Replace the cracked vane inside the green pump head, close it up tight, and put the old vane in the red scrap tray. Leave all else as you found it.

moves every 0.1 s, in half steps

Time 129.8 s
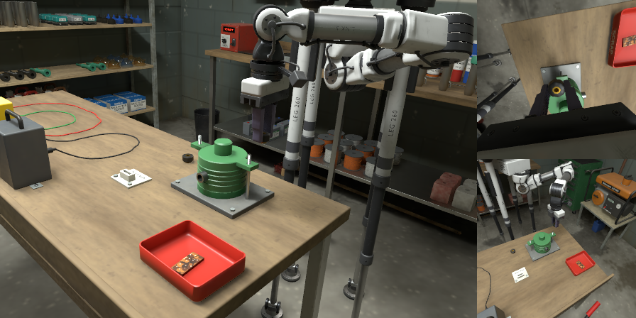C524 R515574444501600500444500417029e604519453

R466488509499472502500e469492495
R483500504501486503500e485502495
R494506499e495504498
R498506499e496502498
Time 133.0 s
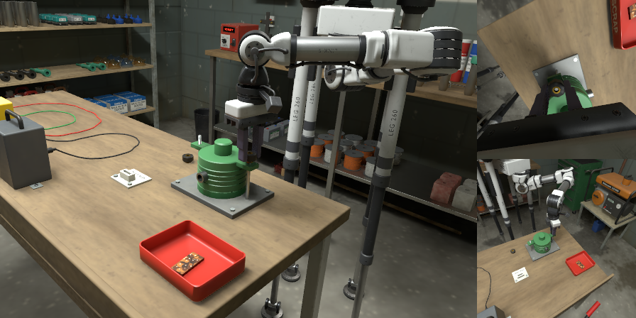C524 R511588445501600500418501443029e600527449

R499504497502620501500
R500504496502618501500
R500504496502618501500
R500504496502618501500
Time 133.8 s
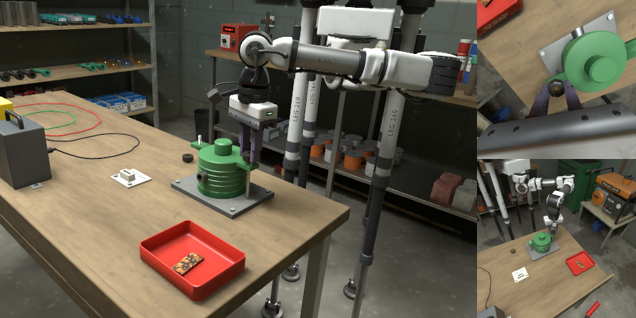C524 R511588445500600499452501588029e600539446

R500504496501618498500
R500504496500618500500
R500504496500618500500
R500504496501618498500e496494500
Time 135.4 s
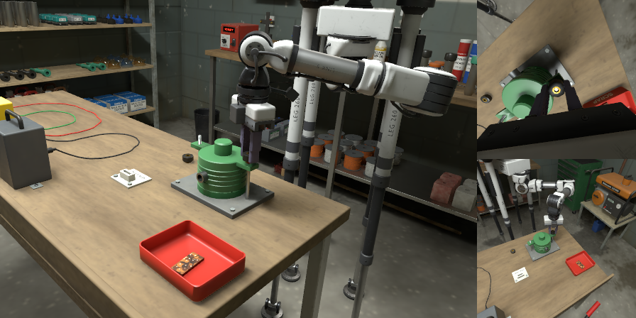C524 R510588445500600500541500409029e599545445

hold
hold
hold
R499498502500494500500
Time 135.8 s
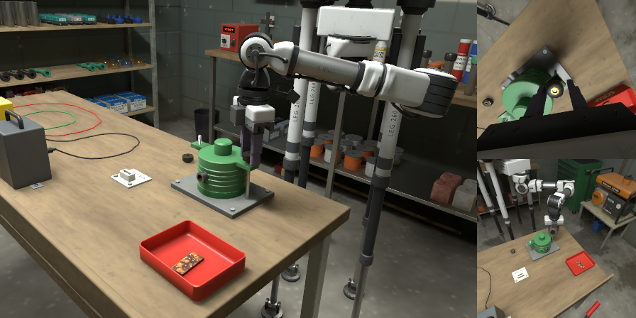C524 R511589445501600500539500408041e599546445

R499498502498454499500
R498500499498412499500
R500500500500388500500
R500500500500384500500
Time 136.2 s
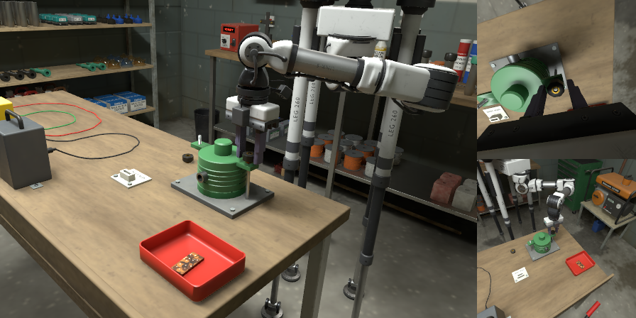C524 R510588445501600500579499439041e599543445

R500500500500382500500
R500500500500382500500
R500500500500382500500
R500498500500384500500
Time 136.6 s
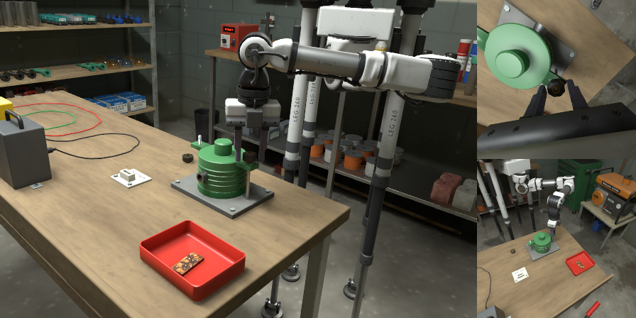C524 R511588445501600500598499518041e599538446

R499500502500384500500
R500500500500382500500e503484503
R500500500500382500500
R500500500500382500500
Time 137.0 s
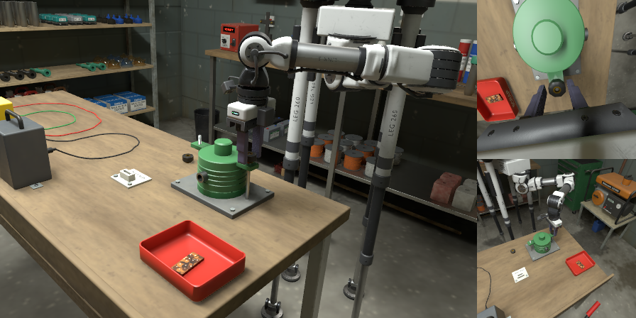C524 R511588445501600500553499585041e600534447

R499500502498384499500
R500500500498384499500
R500500500500382500500
R500500500500382500500
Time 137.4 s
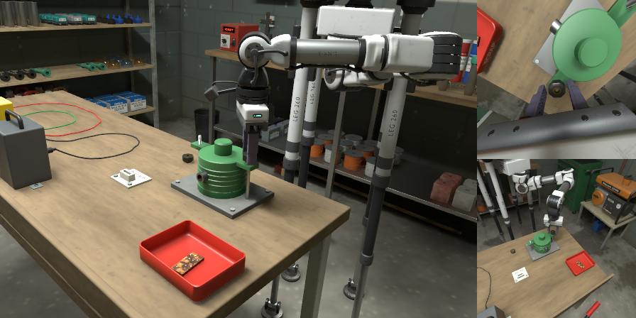C524 R511588445501600500472500596041e600528449

R499500502498382499500
R499500502498384499500e500488504
R500500500500384500500e503504499
R500500500499382502500
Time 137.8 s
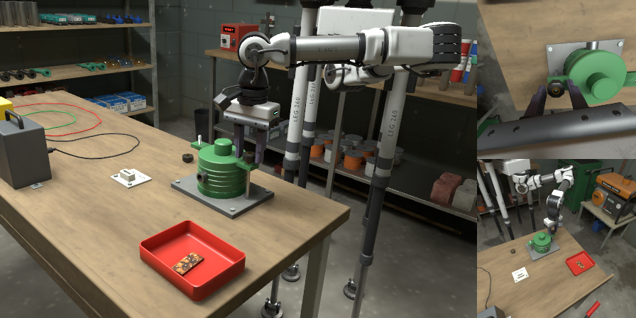C524 R510588445501600500410501545041e599524450

R501498498498382499500e503502499
R500498500498382499500e501506498
R498500499500382500500e500500500
R500500500500382500500e500502500
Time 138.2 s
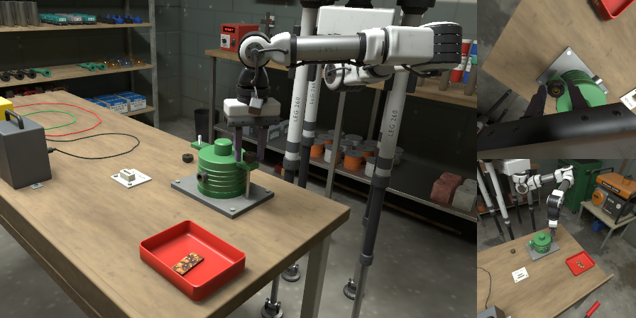C524 R510588445501600500407501463041e599524450

R499500502500384500500
R500500500500392500500e498488504
R500500500500428500500
hold
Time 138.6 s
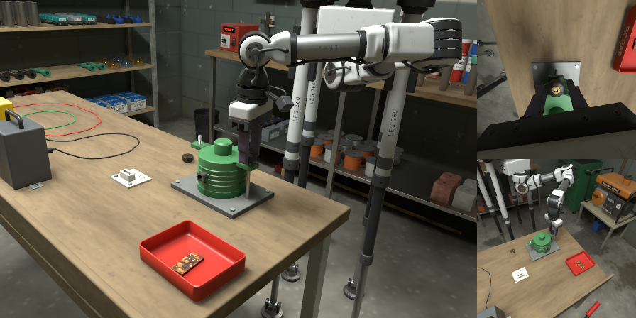C524 R510588445500600500454500411041e599522450

hold
R500500500500500500480
hold
hold
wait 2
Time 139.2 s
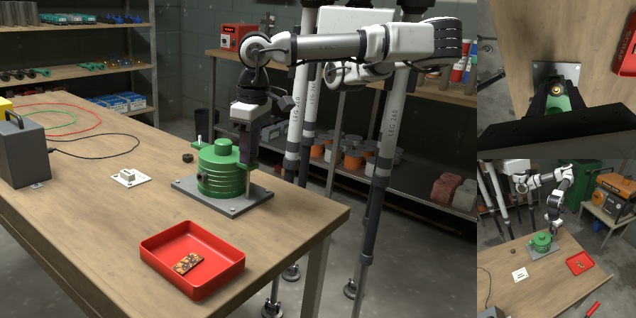C524 R510588445500600500456500410030e599522450

hold
hold
hold
R501500498500546500500
R501500498500594500500
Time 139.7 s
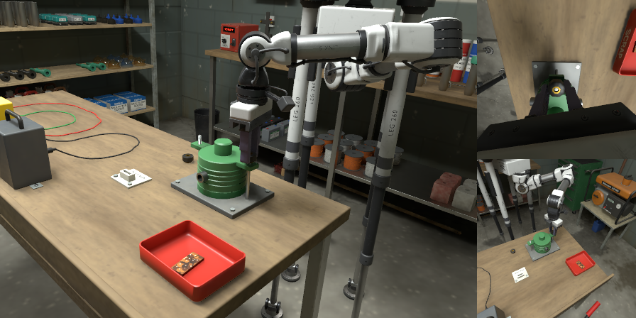C524 R510588445501600500447500415029e600523450

R501500498500616500500
R501500498500618500500
R501500498500618500500
R502500496500618500500
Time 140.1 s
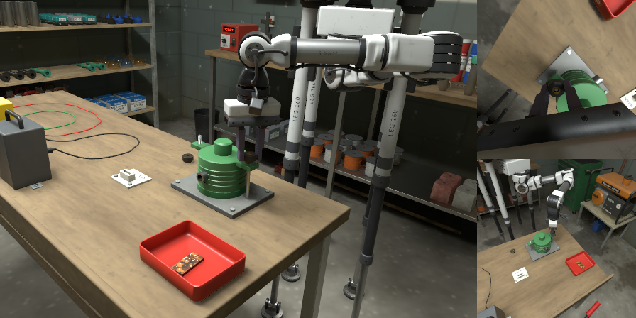C524 R511588445501600500402501482029e600529448

R502500496500618500500
R502500496500618500500
R502500496500618500500e499532493
R500500496500618500500
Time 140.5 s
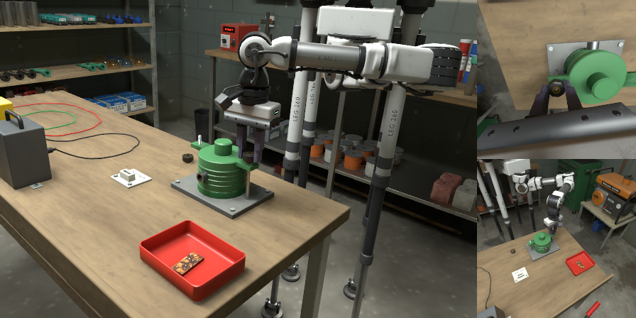C524 R511588445501600500421501561029e600535447

R500500496500616500500
R500500496500616500500
R500500496500618500500
R502500496502618501500
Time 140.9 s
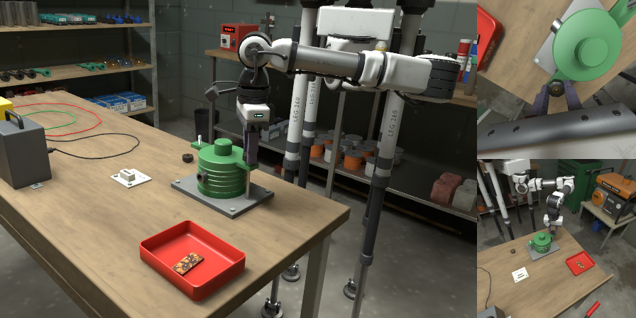C524 R511588445501600499492501600029e599539446

R501500498502618501500
R501500498500618500500
R501500498500618500500e502496501
R501500498500618500500
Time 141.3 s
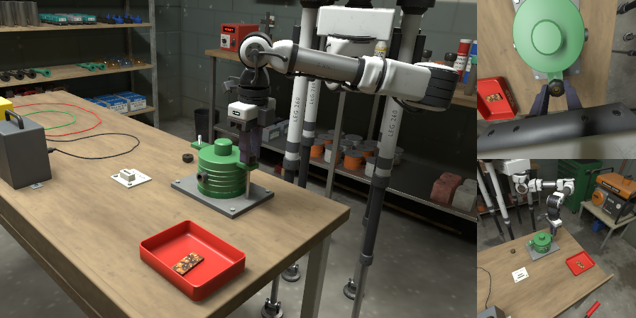C524 R511588445501600500568500573029e599542445

R501500498500618500500
R501500498500618500500
R501500498500618500500
R501500498500618500500e501482503
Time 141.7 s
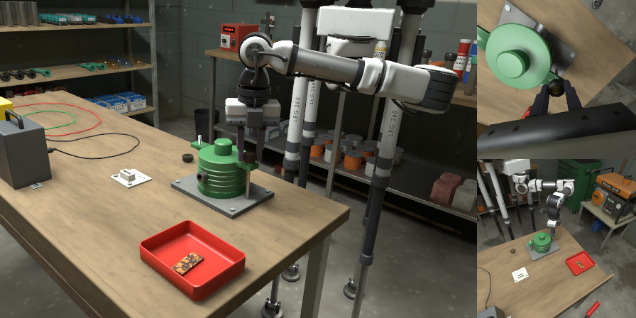C524 R510588445500600500600500498029e599544445

R503500499500618500500
R503500499500618500500
R503500499501618498500
R503500499501610498512
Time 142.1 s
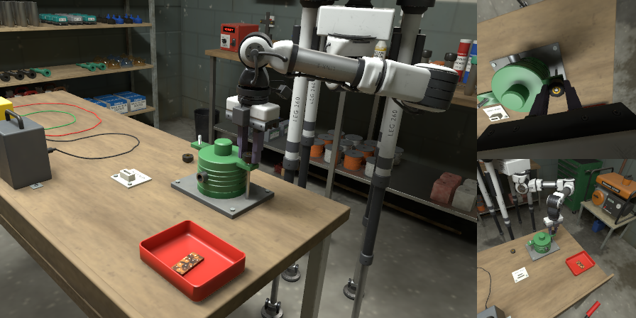C524 R510588445500600500566499425029e599544445

R503500499501570498500
R503500497501528498500
hold
R500500500500492500500
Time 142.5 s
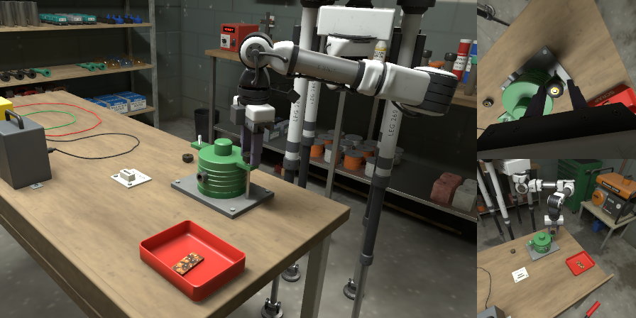C524 R511588445501600500539500408041e599545445

R499500502500454500500
R499500502500412500500
R500500500500388500500
R500500500500382500500
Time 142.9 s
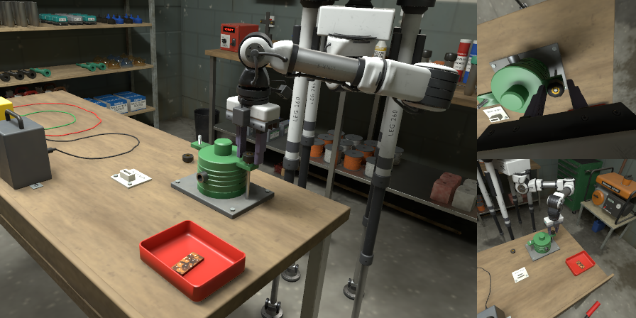C524 R511589445501600500579499439041e599542445

R500500500500382500500
R500500500500384500500
R500500500500384500500
R499498502500382500500
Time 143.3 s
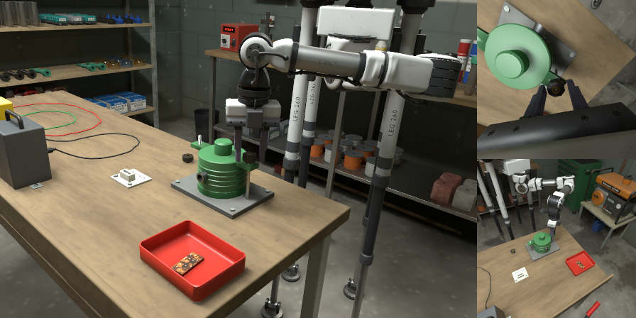C524 R511589445501600500598499518041e600538446

R499500502500382500500
R500500500498382499500
R500500500498384499500
R500500500500384500500
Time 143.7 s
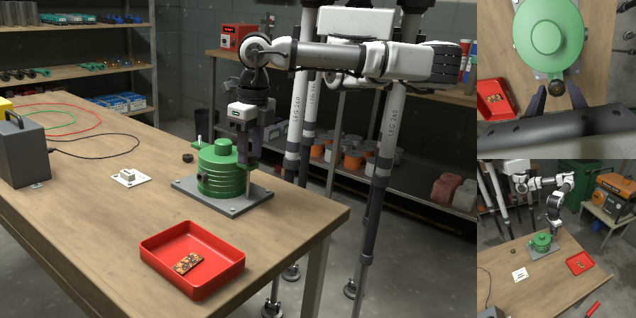C524 R511588445501600499553500585041e600532447

R500500500500382500500
R500500500500382500500
R499500502500382500500
R499500502500384500500
